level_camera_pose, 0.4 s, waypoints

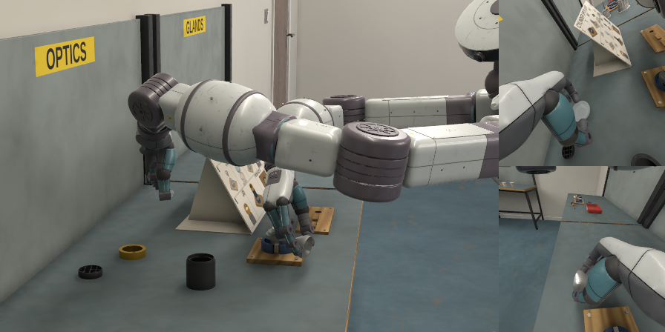R 110 529 1607, 37 90 -21, -49 0 -87, 26, tips 21 25 153, 22 87 155, 9 55 80. L -184 446 1654, 0 100 0, 25 0 -97, 27, tips 25 -26 133, 25 -91 134, 9 -56 79. Base. Camera 600, 0 22 97, 100 -1 0
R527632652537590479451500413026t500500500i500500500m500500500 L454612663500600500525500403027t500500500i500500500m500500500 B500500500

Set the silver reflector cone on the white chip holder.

R523636645557573462445499416011t499514497i502486497m500501499 L454612663500600500525500403012t501496499i501505499
